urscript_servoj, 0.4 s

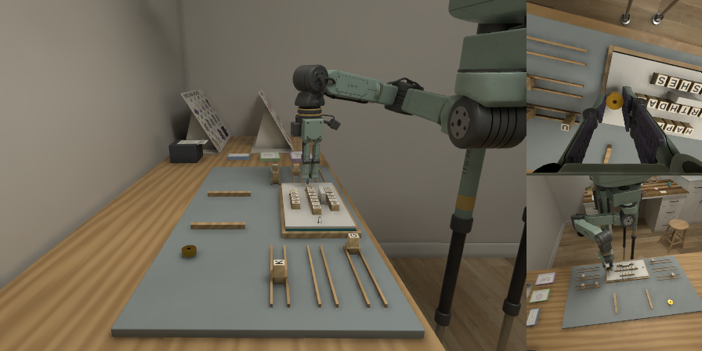R joints 102 93 -77 124 -80 99 -157, 524 -254 80, 0 0 -100, 1 100 0, 26. Torso joints 618. Base. Camera 811 582 340, -18 -94 -30, -98 19 -2
servoj([1.7860, 1.6151, -1.3393, 2.1612, -1.4044, 1.7334, -2.7383])
rq_move(201)
set_torso([0.618])
set_base([0.000, 0.000, 0.0000])

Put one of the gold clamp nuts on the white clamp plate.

servoj([1.7892, 1.6055, -1.3557, 2.1673, -1.4211, 1.7243, -2.7377])
rq_move(208)
